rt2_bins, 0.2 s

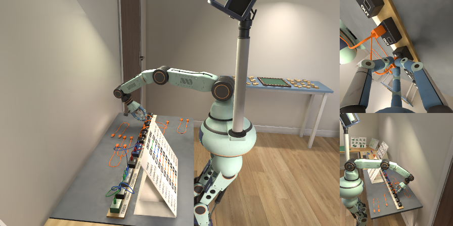R 479 -206 72, -64 2 -77, 36 -87 -33, 8, tips 0 -15 146, 4 2 145, -14 9 146. Base. Camera 201 1372 843, 6 -91 -41, -100 -8 4

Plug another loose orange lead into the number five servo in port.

0 128 128 127 128 128 128 255 128 128 128 128 128 128 128 128 128 128 128 128
